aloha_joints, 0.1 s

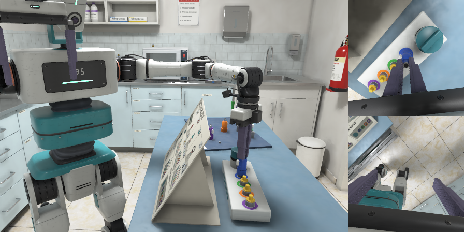R joints 125 34 -77 99 -53 115 -103, 344 -141 405, 0 0 -100, 0 -100 0, 128. L joints 91 52 -89 71 -90 91 29, 547 394 123, 1 0 -100, -17 99 0, 14. Torso joints 395. Base. Camera 1002 -264 495, -75 59 -30, 62 79 1
[1.585, 0.911, -1.556, 1.246, -1.573, 1.593, 0.507, 0.11, 2.177, 0.588, -1.339, 1.721, -0.929, 2.004, -1.801, 1.00, 0.395, 0.000, 0.000, 0.000]

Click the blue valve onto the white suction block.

[1.569, 0.909, -1.560, 1.243, -1.578, 1.575, 0.505, 0.00, 2.177, 0.586, -1.340, 1.718, -0.930, 2.005, -1.802, 1.00, 0.395, 0.000, 0.000, 0.000]
